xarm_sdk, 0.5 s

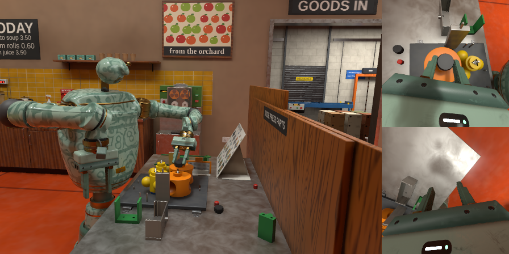R 521 -405 1100, 0 -1 -100, -25 -97 1, 54. L 425 108 1044, 18 -64 -75, -96 -26 0, 38. Base. Camera 1160 -867 1418, -56 81 -17, 82 57 2
right.set_servo_cartesian([520.7, -404.6, 1099.5, 179.4, 0.0, -14.7])
right.set_gripper_position(419)
left.set_servo_cartesian([424.5, 108.3, 1044.1, -179.9, -41.7, -74.8])
left.set_gripper_position(296)
base.move(0.0, 0.0, 0.0)

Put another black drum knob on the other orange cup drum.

right.set_servo_cartesian([520.7, -404.6, 1099.8, 179.4, 0.0, -14.7])
left.set_servo_cartesian([422.6, 106.1, 1041.5, -179.7, -41.6, -75.2])
left.set_gripper_position(219)
base.move(0.0, 0.1, 0.0)
